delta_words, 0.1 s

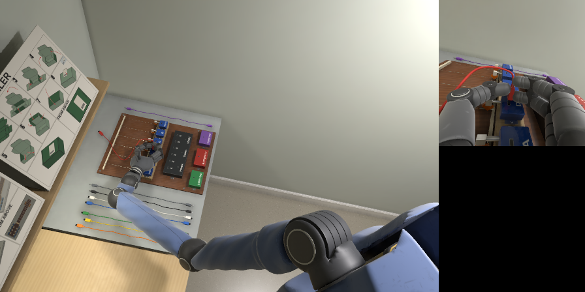R -149 1478 953, 31 19 93, 94 -20 -27, 1, tips 0 -13 159, 15 10 160, -15 11 160. Base. Camera 1557, 10 83 55, 99 -12 0

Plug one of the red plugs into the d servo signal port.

R left 1 down 2 near 2 tipaway 0 close 1t500506496i500495497m500493497 B500500500
